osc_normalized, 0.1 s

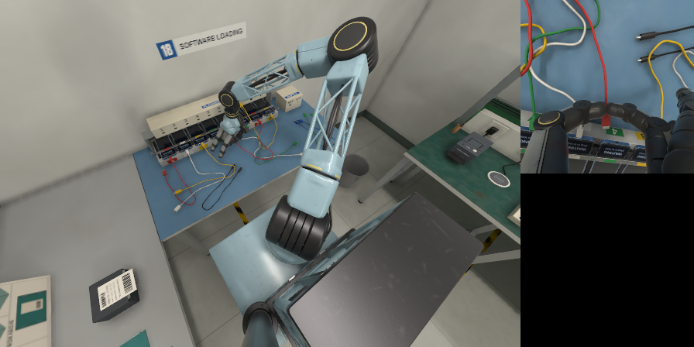R 633 -111 871, -1 8 -100, -20 98 8, 0, tips 0 -13 158, 30 116 163, 0 7 160, -30 119 162. Base. Camera -4 163 1631, 44 -31 -85, -57 -82 0

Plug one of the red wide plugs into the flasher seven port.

[0.062, -0.089, 0.094, 0.002, -0.001, -0.082, 0.99, 0.000, 0.000, 0.000, 0.000, 0.000, 0.000, 0.000, 0.000, 0.000, 0.000, -0.006, 0.012, 0.000, 0.000, 0.000]
